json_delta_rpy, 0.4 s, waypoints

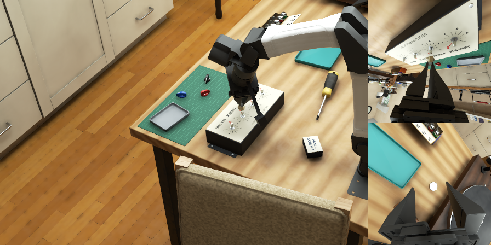R 311 -302 120, 61 3 -79, 62 -65 44, 75. L 427 281 99, 35 -42 -84, 79 61 3, 8. Camera -116 1414 1181, 40 -62 -67, -88 -46 -10

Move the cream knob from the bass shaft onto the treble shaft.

{"left": {"position": {"x": -0.8, "y": 1.8, "z": -2.6}, "rotation": {"roll": -0.1, "pitch": 0.4, "yaw": 0.3}, "grip": 0.04}}
